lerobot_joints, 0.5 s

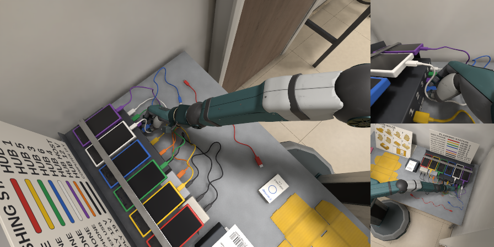R joints -37 93 45 -12 62, 666 507 43, 6 72 -69, 99 -14 -6, 0, tips 9 39 123, 16 62 127, 6 45 62. Torso joints 814. Base. Camera 395 501 719, 27 -16 -95, -64 -77 -5
{"j1.pos": -37.3, "j2.pos": 93.2, "j3.pos": 44.7, "j4.pos": -11.7, "j5.pos": 62.4, "grip.pos": 0, "thumb_x.pos": 8.5, "thumb_y.pos": 39.1, "thumb_z.pos": 123.1, "index_x.pos": 16.0, "index_y.pos": 62.2, "index_z.pos": 126.9, "middle_x.pos": 6.4, "middle_y.pos": 45.4, "middle_z.pos": 62.1, "t1.pos": 814.5, "forward.pos": 0.0, "left.pos": 0.0, "turn_left.pos": 0.0}

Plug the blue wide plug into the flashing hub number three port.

{"j1.pos": -37.6, "j2.pos": 93.5, "j3.pos": 44.3, "j4.pos": -11.9, "j5.pos": 62.3, "grip.pos": 0, "thumb_x.pos": 16.6, "thumb_y.pos": 56.2, "thumb_z.pos": 117.1, "index_x.pos": 19.0, "index_y.pos": 37.3, "index_z.pos": 116.9, "middle_x.pos": 6.4, "middle_y.pos": 45.4, "middle_z.pos": 62.1, "t1.pos": 814.5, "forward.pos": 0.0, "left.pos": 0.0, "turn_left.pos": 0.0}
